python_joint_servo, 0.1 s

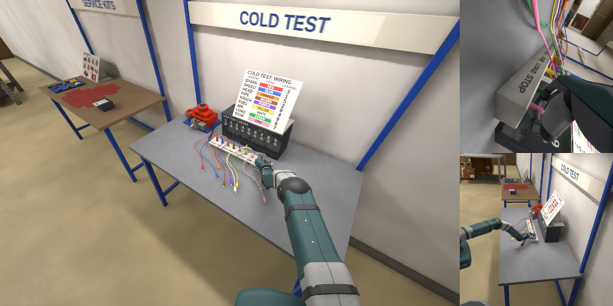R joints -16 83 58 -37 -77, 849 189 60, 87 -37 -32, 40 92 3, 1, tips 15 35 106, 18 57 108, 7 45 63. Torso joints 747. Base. Head 15 43. Camera 17 195 864, 71 19 -68, 27 -96 0
arm.servo_j([-0.271, 1.453, 1.016, -0.652, -1.345])
arm.gripper.move(0.001)
arm.move_thumb(0.015, 0.035, 0.106)
arm.move_index(0.018, 0.057, 0.108)
arm.move_middle(0.007, 0.045, 0.063)
torso.move(0.747)
base.move(0.000, 0.000, 0.000)
head.move(0.269, 0.750)

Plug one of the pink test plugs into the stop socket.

arm.servo_j([-0.269, 1.444, 1.031, -0.653, -1.349])
arm.gripper.move(0.000)
arm.move_thumb(0.016, 0.038, 0.105)
arm.move_index(0.019, 0.054, 0.107)
